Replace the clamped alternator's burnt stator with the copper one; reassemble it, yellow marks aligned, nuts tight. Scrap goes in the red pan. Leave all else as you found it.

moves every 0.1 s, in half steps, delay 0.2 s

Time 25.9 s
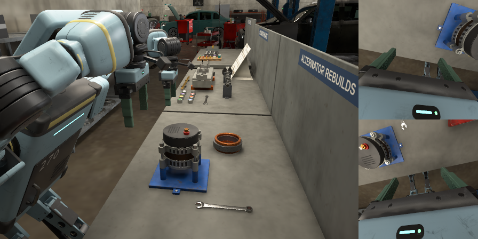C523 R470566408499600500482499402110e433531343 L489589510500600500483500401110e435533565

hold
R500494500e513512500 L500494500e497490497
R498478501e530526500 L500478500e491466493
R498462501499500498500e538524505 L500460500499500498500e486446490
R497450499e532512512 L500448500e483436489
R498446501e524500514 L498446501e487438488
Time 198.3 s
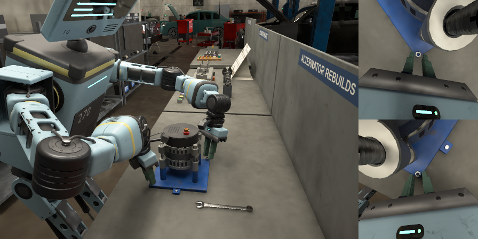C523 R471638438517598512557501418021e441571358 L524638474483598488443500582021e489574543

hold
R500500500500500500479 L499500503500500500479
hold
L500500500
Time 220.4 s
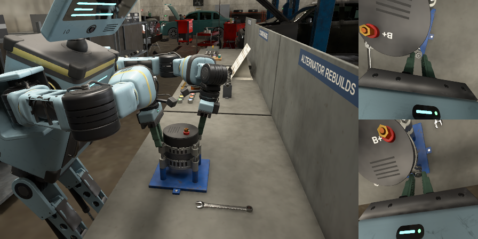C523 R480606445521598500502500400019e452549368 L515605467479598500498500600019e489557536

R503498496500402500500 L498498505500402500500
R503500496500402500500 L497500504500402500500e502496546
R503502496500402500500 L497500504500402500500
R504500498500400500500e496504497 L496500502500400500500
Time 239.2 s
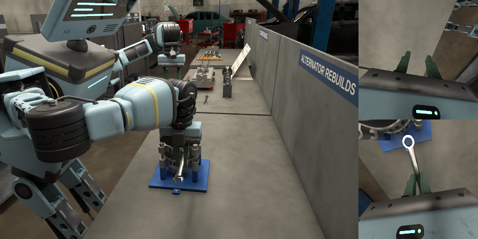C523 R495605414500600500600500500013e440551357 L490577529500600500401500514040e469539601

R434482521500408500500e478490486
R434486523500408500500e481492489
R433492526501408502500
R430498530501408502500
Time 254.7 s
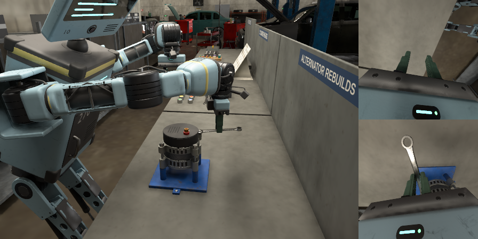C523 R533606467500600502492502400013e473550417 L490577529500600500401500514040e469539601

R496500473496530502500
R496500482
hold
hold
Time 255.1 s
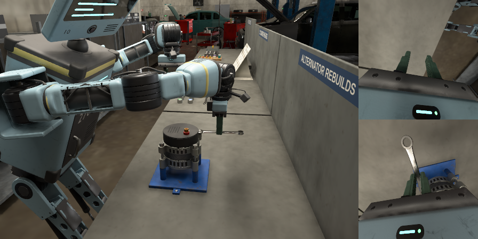C523 R533606465501600501480502402013e473549414 L490577529500600500401500514040e469539601

R497500495496496502500
R502500504496482502500
R514498506498484501500
R528494502
R536482487
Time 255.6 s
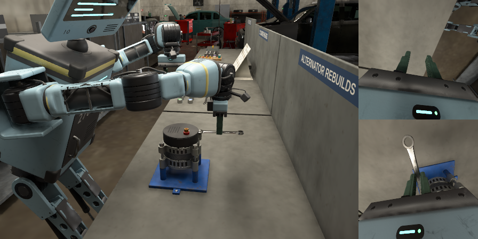C523 R533606466500600500487500401013e473550418 L490577529500600500401500515040e469539601

R536472465
R526476434500500500500e497484484
R512490410500504500500e493488441
R491498400e487488404
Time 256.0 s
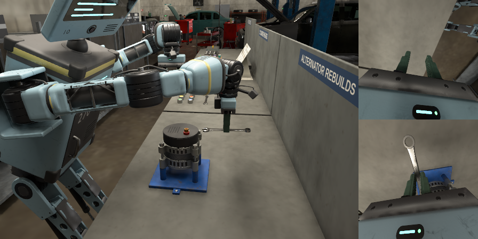C523 R541602461500600500488500401013e474549421 L490577529500600500401500514040e469539601

R471502408500502500500
R460502432500502500500
R462506463
R476504487
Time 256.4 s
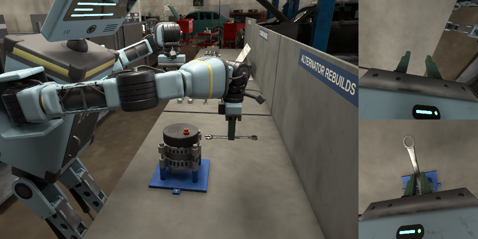C523 R538602441501600500486500401013e470547400 L490577529500600500401500514040e469539601

R492500497
hold
hold
hold
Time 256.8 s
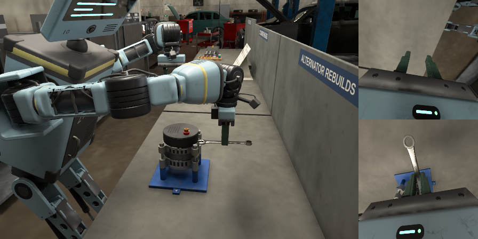C523 R533603438500600500486500401013e468547396 L490577529500600500401500514040e469539601

R493514499500504500500
R488526497500506500500
R489522492500506500500
R494506487500510500500
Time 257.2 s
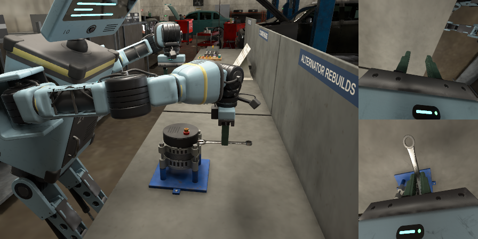C523 R532605438500600500484500401013e468548394 L490577529500600500401500514040e469539601

R493498481500522500500
R490498476500528500500
R488500479501524502500
R485500487499516503500
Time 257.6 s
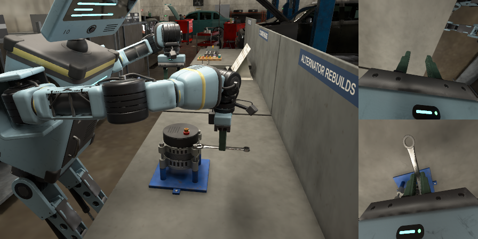C523 R531606435501600500471500404013e466548390 L490577529500600500401500514040e469539601

R484500494
R486498498498504501500
R488498493500514500500
R489500483500528500500e489490483
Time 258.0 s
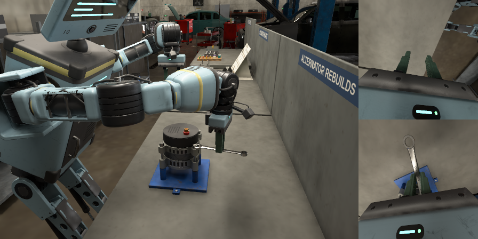C523 R528606433500600500461500408013e465548387 L490577529500600500401500514040e469539601

R488500479500536500500
R485500478500538500500
R483500479500538500500
R481500480501538502500
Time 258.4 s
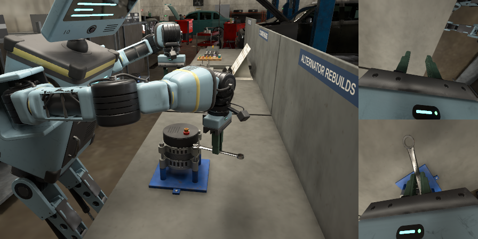C523 R525606429501600500440501420013e462547383 L490577529500600500401500514040e469539601

R480500481499540503500
R478500482499540503500
R476500483499540503500
R475500485499540503500e484490481
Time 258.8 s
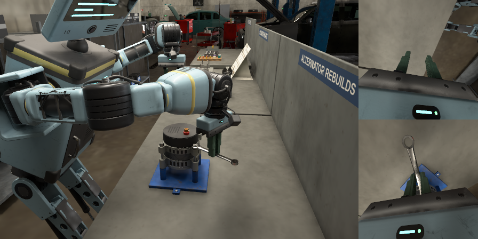C523 R522606426501600500423501436013e460547378 L490577529500600500401500514040e469539601

R473500486501540502500
R472500487501542502500
R471500490499542503500
R470500493499540503500
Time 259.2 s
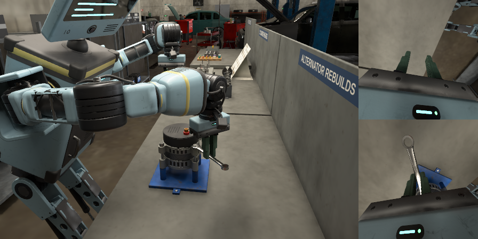C523 R518606423501600500409501460013e456545374 L490577529500600500401500514040e469539601

R469500495502540504500
R467500496502542504500
R466500499500544504500e488490488
R467500501500542504500
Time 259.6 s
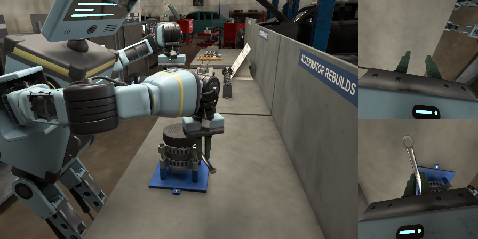C523 R513606421502600500401502489013e453545370 L490578529500600500401500514040e469539601

R466500503500542504500
R467500505502540504500
R476500505502528504500
hold
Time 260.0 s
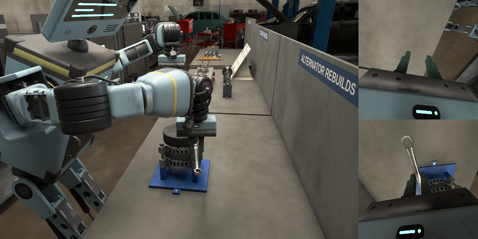C523 R508606421501600500401501513013e451543368 L490577529500600500401500514040e469539601

R488500503
hold
R491500504502504504500
R497500504500492504500
R506500499500482504500
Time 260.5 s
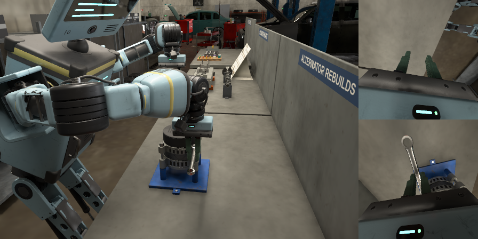C523 R507606421501600500402501519013e450543368 L490577529500600500401500514040e469539601

R508496485501484502500
R509492469
R518480449500494500500
R527468442500486500500e490486494
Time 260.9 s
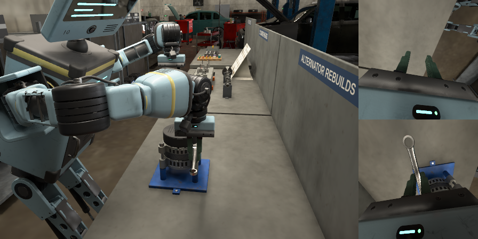C523 R508606419500600500401500510013e450544367 L490577529500600500401500514040e469539601

R532472469500456500500
R530486503499424498500
R532506516497410499500
R534524510498406501500e526516525
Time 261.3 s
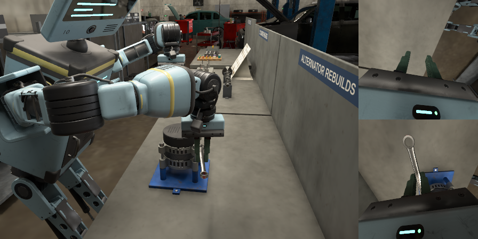C523 R515600411500600500402500479013e451543368 L490577529500600500401500514040e469539601

R537554502500406500500e524528522
R542574495502408499500e524538522
R544590490500410500500e526548525
R542590491499416498500e524550526
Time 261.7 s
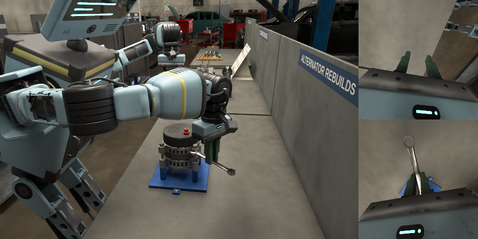C523 R523611412499600500439500421013e456549373 L490577529500600500401500514040e469539601

R530596492499440498500e517552521
R516596497499466498500e512550516
R505586497499486498500e508542512
R502572499
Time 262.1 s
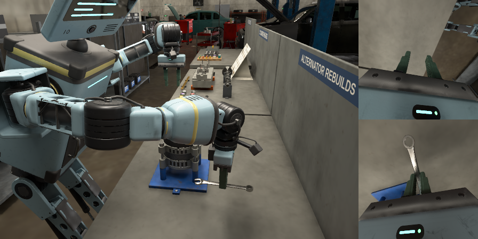C523 R529629410499600500478500403013e461560378 L490577529500600500401500514040e469539601

R500548500
R498528501
R500510500
hold
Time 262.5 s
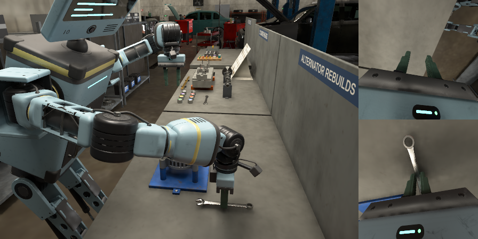C523 R529643410500600500481500402013e461566380 L490577529500600500401500514040e469539601

hold
hold
R500502500500500500518
hold
hold
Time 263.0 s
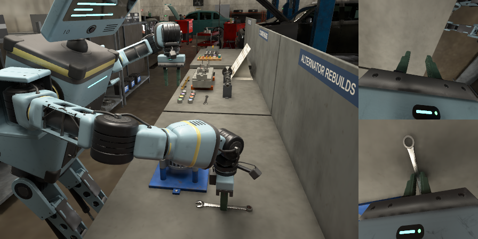C523 R529643410500600500481500402013e461566380 L490577529500600500401500514040e469539601

hold
R499484498
R499454498
R500422500
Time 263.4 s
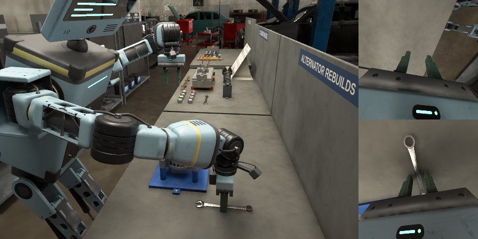C523 R529643410500600500481500402031e461566380 L490577529500600500401500514040e469539601

R496402500e494448487
R483392497501500502518e486440480
R463390489e466442461
R455406484e465454459
